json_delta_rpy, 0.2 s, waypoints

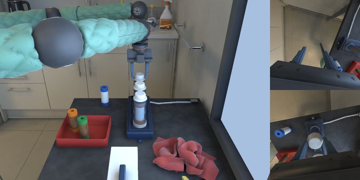R 855 283 963, 0 0 -100, 100 -4 0, 54. L 879 543 1001, 0 0 -100, -10 -100 0, 60. Camera 743 -679 1416, 8 87 -48, 100 -9 0

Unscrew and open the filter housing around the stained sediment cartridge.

{"right": {"position": {"x": 0.1, "y": 0.3, "z": 0.3}, "grip": 0.13}, "left": {"position": {"x": 0.1, "y": -0.1, "z": 0.0}}}
